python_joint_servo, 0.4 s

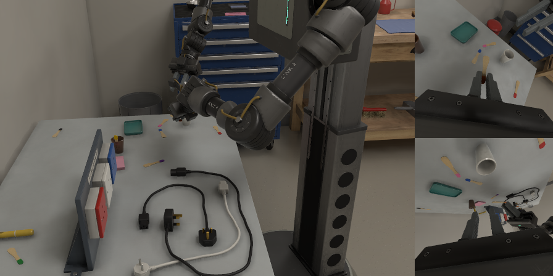R joints 21 88 -83 126 11 -3 48, 339 -349 151, 55 57 -61, -72 69 0, 24. L joints 40 3 -73 93 -45 -34 -118, 379 -188 109, 7 -73 -69, -97 -21 13, 11. Torso joints 857. Base. Camera 760 1166 753, -30 -84 -46, -94 34 -2
right.servo_j([0.364, 1.528, -1.450, 2.206, 0.201, -0.050, 0.845])
right.gripper.move(0.024)
left.servo_j([0.700, 0.059, -1.280, 1.622, -0.789, -0.588, -2.066])
left.gripper.move(0.011)
torso.move(0.857)
base.move(0.000, 0.000, 0.000)

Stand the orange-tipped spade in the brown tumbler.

right.servo_j([0.364, 1.528, -1.450, 2.207, 0.201, -0.051, 0.845])
left.servo_j([0.778, -0.055, -1.056, 1.710, -1.183, -0.792, -1.129])
left.gripper.move(0.009)
